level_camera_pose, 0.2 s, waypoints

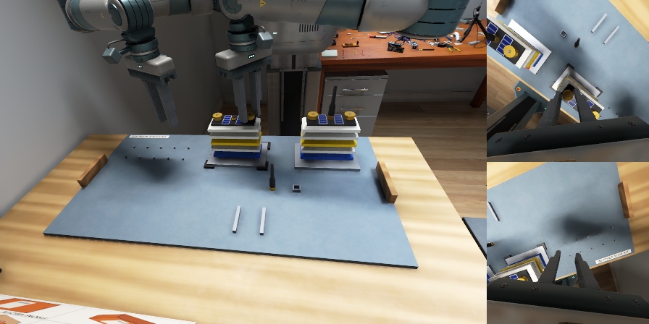R -238 333 599, 1 100 0, -79 0 61, 37. L -13 329 586, 0 100 0, -78 0 -63, 33. Base. Camera 1344, -6 64 76, 100 9 0
R440583400501600500421500561037 L497582397500600500422500437033 B500500500

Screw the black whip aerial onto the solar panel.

L497582397500600499446500416011
